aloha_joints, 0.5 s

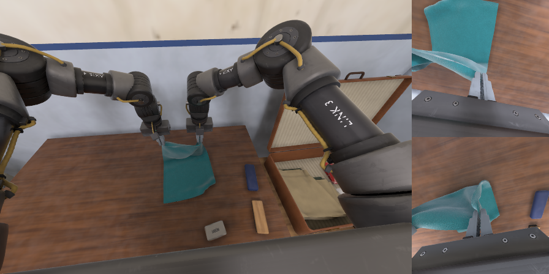R joints 108 -5 -128 81 -52 24 -2, 558 -21 334, 0 2 -100, -1 -100 -2, 4. L joints 107 16 -125 93 -58 16 -14, 555 158 335, -1 -2 -100, 1 100 -2, 4. Torso joints 808. Base. Head -6 49. Camera 129 -8 841, 66 -7 -75, -10 -100 0
[1.871, 0.273, -2.183, 1.624, -1.012, 0.272, -0.241, 0.03, 1.881, -0.080, -2.238, 1.407, -0.904, 0.414, -0.033, 0.04, 0.808, 0.000, 0.000, 0.000, -0.100, 0.851]

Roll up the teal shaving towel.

[1.857, 0.263, -2.191, 1.595, -1.004, 0.269, -0.257, 0.01, 1.855, -0.082, -2.226, 1.373, -0.926, 0.400, -0.064, 0.01, 0.808, 0.000, 0.000, 0.000, -0.099, 0.851]
